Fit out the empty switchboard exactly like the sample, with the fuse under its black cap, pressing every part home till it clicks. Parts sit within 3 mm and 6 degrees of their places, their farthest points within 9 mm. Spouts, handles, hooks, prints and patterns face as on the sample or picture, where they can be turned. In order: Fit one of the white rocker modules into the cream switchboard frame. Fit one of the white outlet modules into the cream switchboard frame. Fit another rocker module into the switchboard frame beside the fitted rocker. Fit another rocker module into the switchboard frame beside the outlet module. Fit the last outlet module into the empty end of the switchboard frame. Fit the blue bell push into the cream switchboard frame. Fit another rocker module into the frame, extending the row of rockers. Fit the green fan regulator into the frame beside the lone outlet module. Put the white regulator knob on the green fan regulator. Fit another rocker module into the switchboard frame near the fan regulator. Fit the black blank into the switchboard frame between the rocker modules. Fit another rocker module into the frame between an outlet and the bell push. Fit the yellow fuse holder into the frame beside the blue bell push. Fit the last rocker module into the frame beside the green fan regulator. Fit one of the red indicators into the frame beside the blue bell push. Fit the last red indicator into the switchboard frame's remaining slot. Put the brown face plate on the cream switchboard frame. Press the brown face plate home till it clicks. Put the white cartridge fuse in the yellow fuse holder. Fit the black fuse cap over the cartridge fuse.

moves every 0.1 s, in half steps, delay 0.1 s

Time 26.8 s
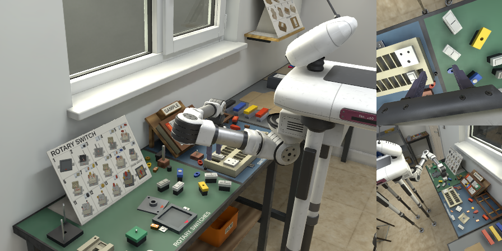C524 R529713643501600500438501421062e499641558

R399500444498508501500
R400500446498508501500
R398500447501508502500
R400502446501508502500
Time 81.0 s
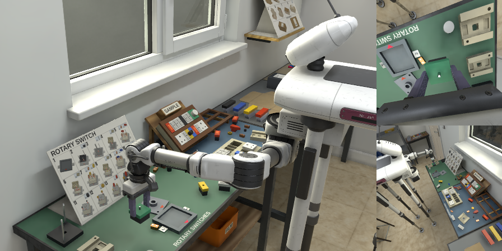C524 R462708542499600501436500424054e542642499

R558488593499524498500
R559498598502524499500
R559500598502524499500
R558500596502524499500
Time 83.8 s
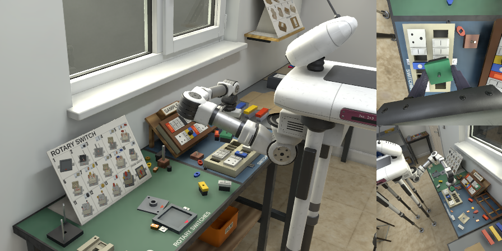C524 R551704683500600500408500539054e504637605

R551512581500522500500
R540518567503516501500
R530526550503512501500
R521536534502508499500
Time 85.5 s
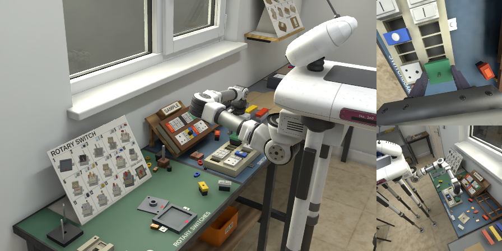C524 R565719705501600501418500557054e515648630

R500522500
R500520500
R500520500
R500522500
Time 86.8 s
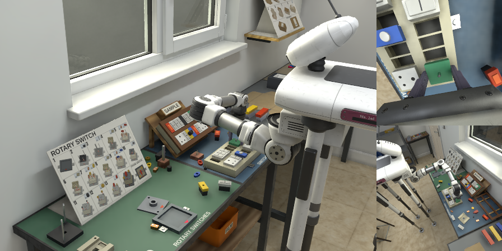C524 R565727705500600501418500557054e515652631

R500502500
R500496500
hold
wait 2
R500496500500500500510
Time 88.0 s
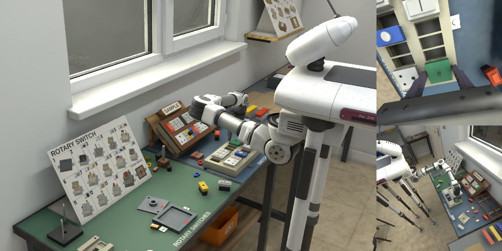C524 R565727705500600501417500557063e515651630

R500486500
R498468497500500500479
R495450487
R485442467500502500500
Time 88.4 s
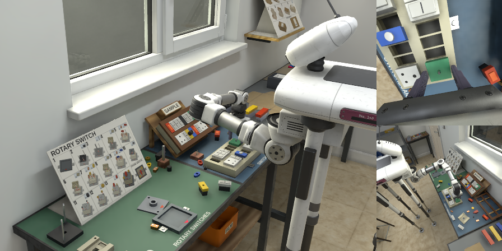C524 R565723705500600501417500556049e515650630

R471444440
R460458417498502501500
R454478404497502499500
R452492401499502498500
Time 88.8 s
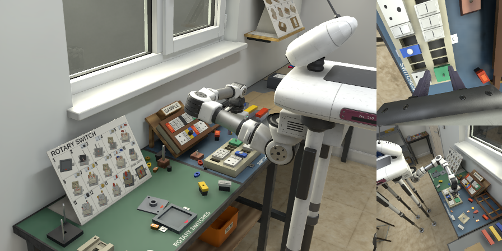C524 R559712694500600501418499557042e509642618

R451500399500502500500
R451500399498504501500
R451500399e474504390
R451500399e480504381
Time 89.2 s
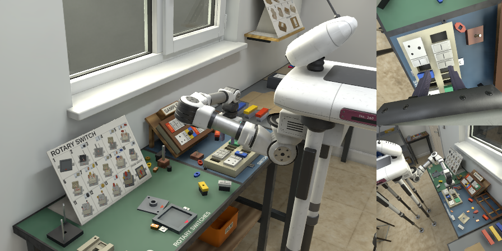C524 R549711673500600501419500559042e501640596

R451502399500502500500
R454502399
R454500399497504499500
R451500399
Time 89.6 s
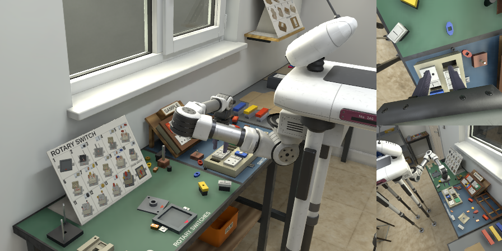C524 R538711652500600501420499560042e498640570

R451500399
R452502401500502500500
R452502401
R451500399498502501500
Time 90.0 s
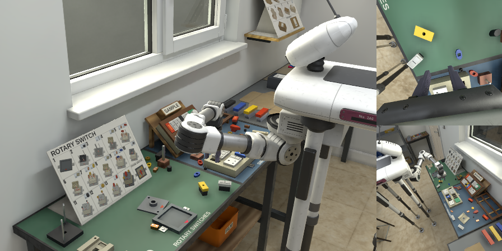C524 R528711630500600501421500562042e504642543

R453500398498504501500
R454500399
R454500399499502498500
R451500399
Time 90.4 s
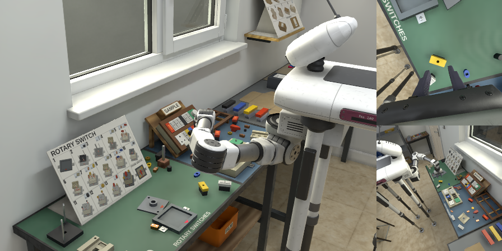C524 R517711609500600501423499564042e518645518

R451500399498502501500
R452500401498504501500
R452500401
R452500401500502500500
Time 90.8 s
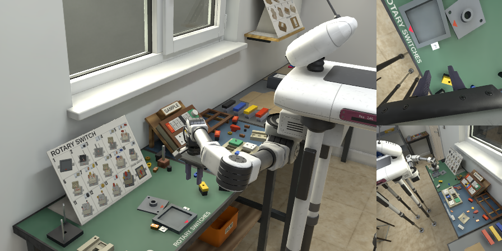C524 R507711588500600501424500565042e535648501

R452500401500502500500
R452500401
R453500398498502501500
R453500398498504501500
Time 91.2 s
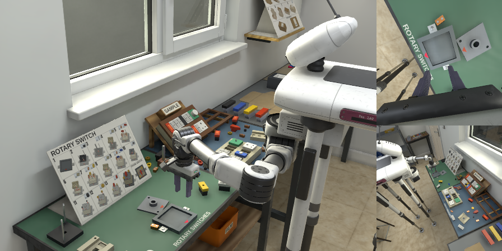C524 R496711567500600501425500566042e550651493

R452500401
R452500401500502500500
R452500401500502500500
R452502401
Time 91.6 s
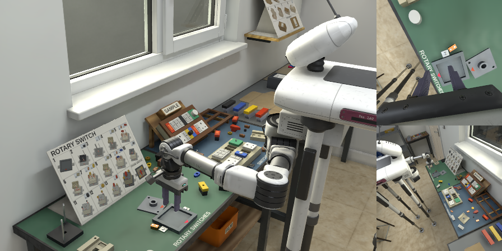C524 R487711548500600501426500567042e558653490

R453506402498502501500
R458514411498504501500
R463522427
R472530445
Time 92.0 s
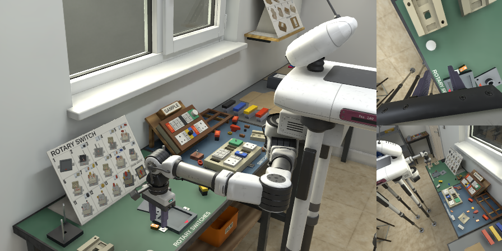C524 R476713525500600501428500569042e560655489

R481538460
R486544473
R491548485
R495544491
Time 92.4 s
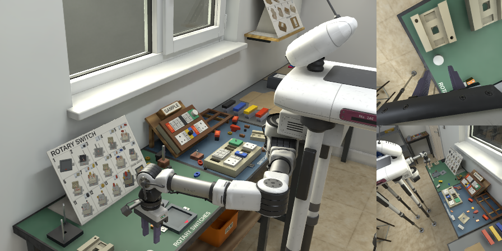C524 R472719517500600500428500569042e558659489

R498534497e501526497
R500522500e502520499
hold
R500502500
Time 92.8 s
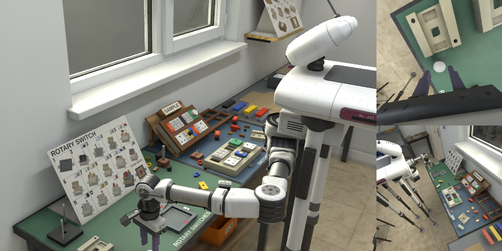C524 R471728515500600500428500569042e558664489

hold
hold
R500508500
R500518500
R498528501
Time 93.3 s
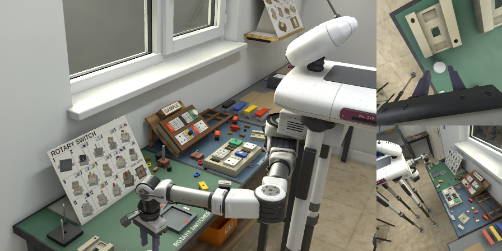C524 R471729515500600500428500569042e558664489

R498532501
R500530500
R499522498
R500512500
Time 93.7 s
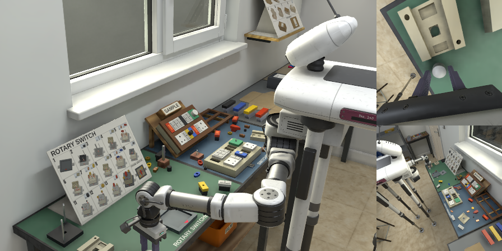C524 R470735515500600500428500569042e557667489

hold
hold
R500500500500500500460
R500500500500500500460
R500500500500500500460
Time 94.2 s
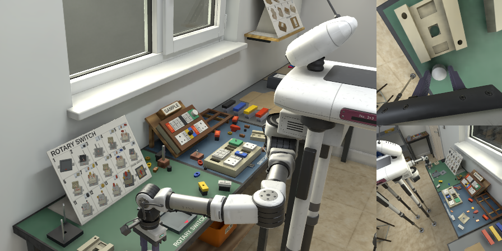C524 R470736515500600500428500569042e557668489

R500500500500500500461
hold
hold
R500498500
R500490500
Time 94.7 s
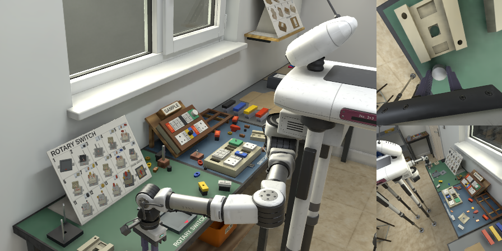C524 R470736515500600500428500569033e557668489

R500478500
R500456500
R502436503
R508416516
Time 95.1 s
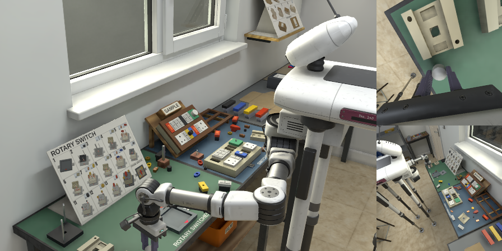C524 R470730515500600500428500569033e558665489

R516410530
R527420554500502500500
R536440576
R543466591
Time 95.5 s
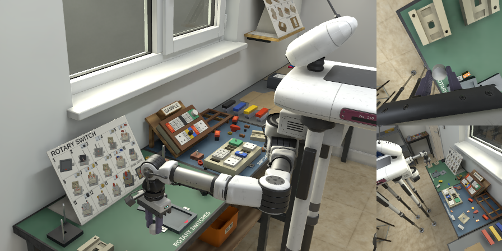C524 R475712524499600500428499570033e559656489

R546486596
R548496599502502499500
R548498599
R549500601502502499500
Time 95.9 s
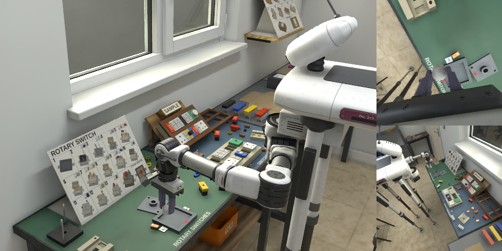C524 R483709541499600500429500570033e559652489

R549502601e466498513
R546502601500502500500e458498516
R546500601
R546500601
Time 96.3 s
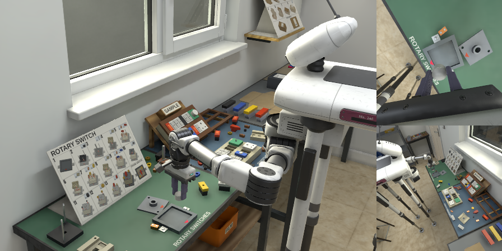C524 R495709565499600500430500571033e552651492

R548500599502502499500
R548500599
R548500599
R546500601500502500500
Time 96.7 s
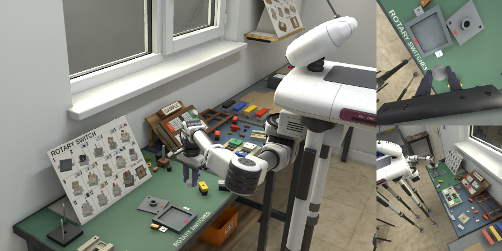C524 R506709586500600500430500572033e539648499

R546500601
R548500599
R548500599502502499500
R549500601
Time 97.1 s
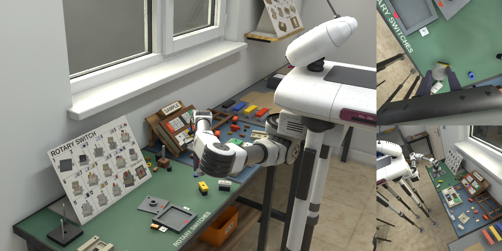C524 R515709604500600500431500572033e522644514

R548500599
R546500601
R546500601502502499500
R548500599
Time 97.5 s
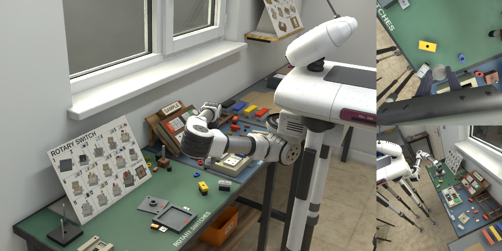C524 R525709625500600500431500573033e507640537

R548500599501502502500
R549500601
R549500601
R548498599502502499500
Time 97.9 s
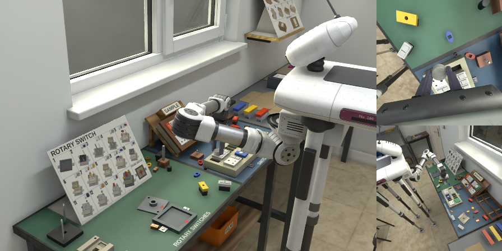C524 R537709649500600500433500574033e499638564

R548498599
R546500601
R546500601
R548500599500502500500
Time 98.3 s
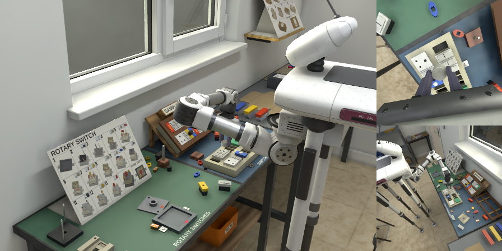C524 R548709670500600500433500574033e500638590

R548500599
R547502598502502499500
R544504593
R538508580503502501500
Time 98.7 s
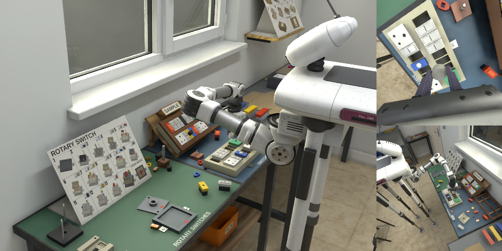C524 R558710691500600500434501575033e507639613

R529514564
R522524548
R516532535
R509532518
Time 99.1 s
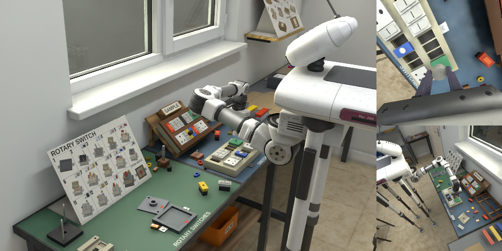C524 R564713704500600500434500576033e514643627

R502526508
R500514500
hold
hold
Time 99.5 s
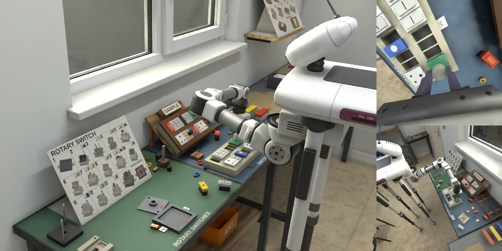C524 R565718705500600501435500576033e515646630

hold
R498504501
R498510501498500501500
R498516501
R500518500
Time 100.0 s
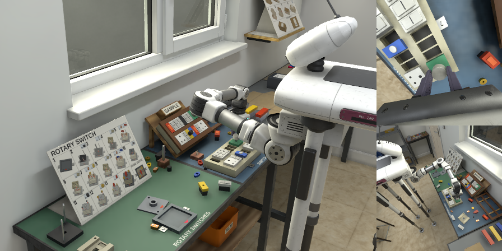C524 R565719705500600500435500576033e515646630

R500518500
R500518500
R500520500
R500520500
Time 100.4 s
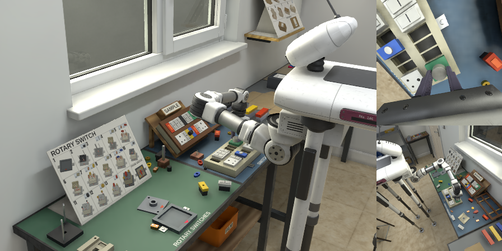C524 R565723705499600500435500576033e516648630

R499526498
R499534498
hold
hold
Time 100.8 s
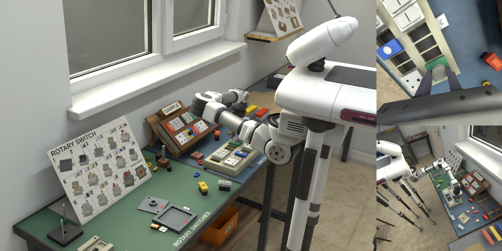C524 R565723705499600501435499576033e515648630

hold
R499520498
R499510498
R499502498
R500496500
R500494500
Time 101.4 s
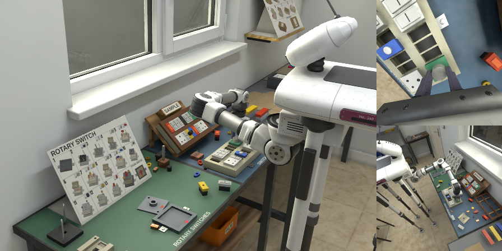C524 R565723705500600500435499576033e515648630

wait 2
R500494500497500499510
R500494500497500499509
R500494500500500500500
R499496498
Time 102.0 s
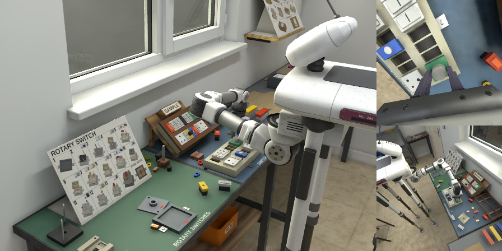C524 R565723705499600500435500576043e516648631

R499498498
R500488500
R508480502500504500521
R519480505500514500500
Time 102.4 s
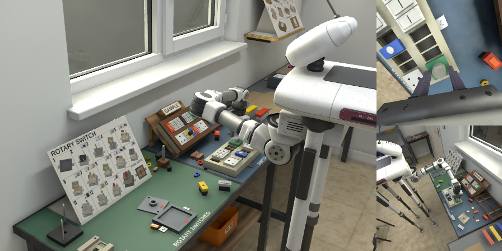C524 R565721705500600500435500576042e515647630

R533484508500524500500
R542490512500530500500
R550494514500534500500
R551498516500536500500
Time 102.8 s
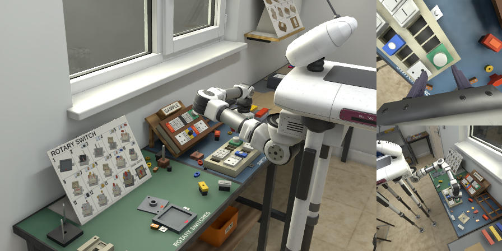C524 R571718707500600500447500585058e518646633

R551500516500538500500
R553500515500538500500
R553500515500538500500
R553500515500538500500
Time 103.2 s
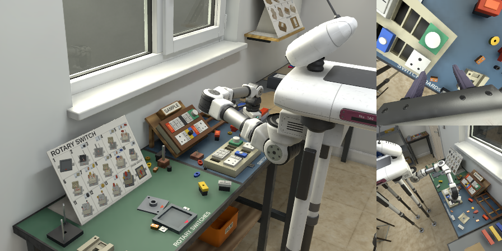C524 R583717710499600500475500597063e524647640

R553500515500536500500
R553500515499536498500
R553500515499538498500
R552500513500538500500
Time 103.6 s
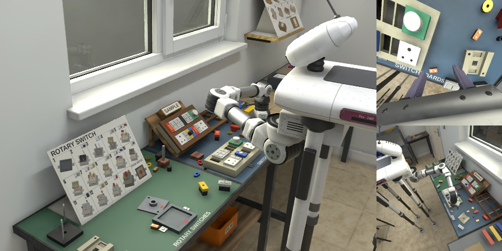C524 R594717713500600500502500600063e532649646

R550500514500538500500
R551502516500536500500
R550504514502534499500
R545506513502532499500
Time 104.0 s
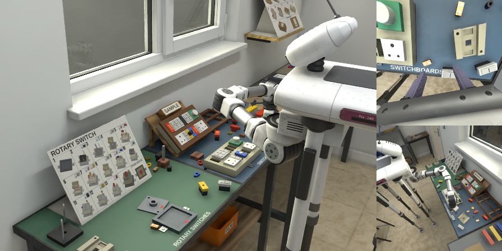C524 R605718716500600500529500596063e540651652

R537506511500526500500
R530506508500522500500
R527510507500520500500
R524514509500518500500
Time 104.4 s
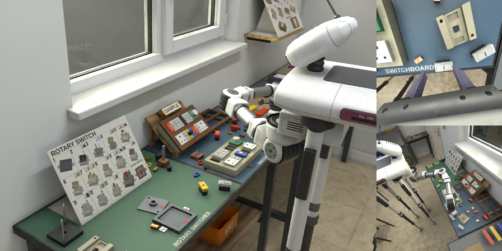C524 R613719718500600500547500588063e546652656

R520520507500514500500
R509522504
R503518501
hold
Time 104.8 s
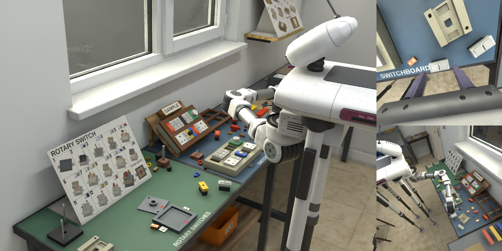C524 R616723719500600500554500584063e550655658

hold
hold
R497508499
R497518499
R498526501500498500500
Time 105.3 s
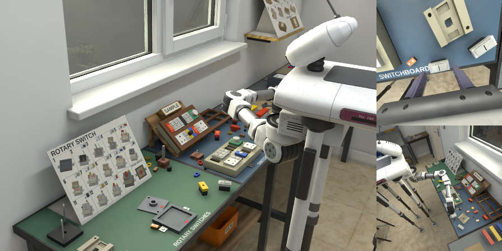C524 R616724719500600500554500584063e550656658

R500530500
R500528500
R500520500
R500510500
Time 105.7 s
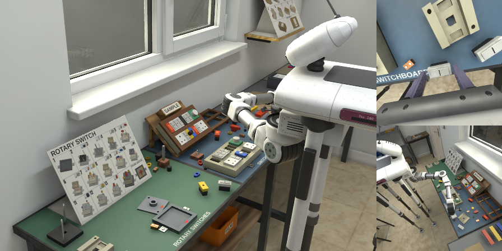C524 R616730719500600500553500585063e550658658

R500504500
hold
R500500500500500500460
R500500500500500500460
R500500500500500500460
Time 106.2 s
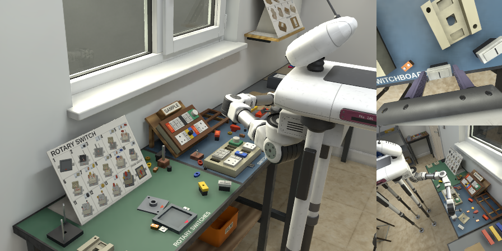C524 R616731719500600500553500585063e550659658

hold
R500500500500500500490
R500500500500500500490
R500498500500500500490
R500490500
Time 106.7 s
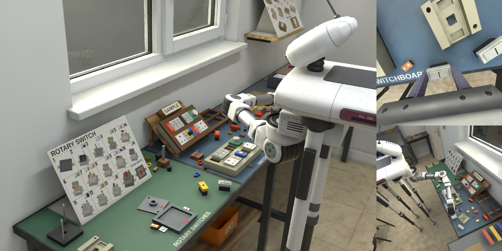C524 R616731719500600500553500585054e550659658

R500476500
R499454498
R493436497500496500500
R479424489500484500500
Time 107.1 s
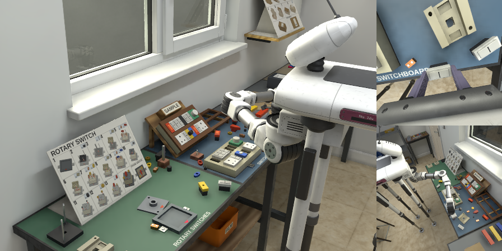C524 R616724719500600500553500585054e549657658

R462424483500472500500
R452442478500466500500
R448464475500462500500
R447480474500462500500
